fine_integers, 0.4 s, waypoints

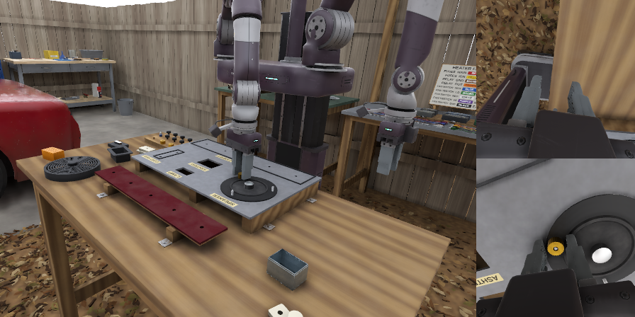R 308 112 72, 0 0 -100, 13 99 0, 29. L 103 432 133, 0 0 -100, 100 -6 0, 38. Base. Camera 913 643 413, -69 -63 -35, -68 73 5
30799,11180,7157,-2017,-31335,35,2948,10291,43172,13318,-22872,-21516,-31,3838,0,0,0

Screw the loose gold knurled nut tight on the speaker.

30755,11211,7172,6987,-30607,76,2948,10280,43171,13320,-22870,-21513,-50,3838,-1,1,1
